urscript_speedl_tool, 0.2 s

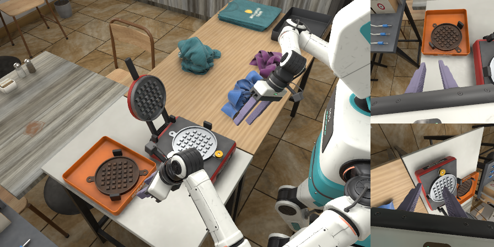R 176 775 709, -51 85 -13, -72 -51 -47, 60. L -155 787 454, -53 82 22, 39 0 92, 37. Base. Camera 1770, -3 74 67, 100 4 0

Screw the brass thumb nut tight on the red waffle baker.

halt
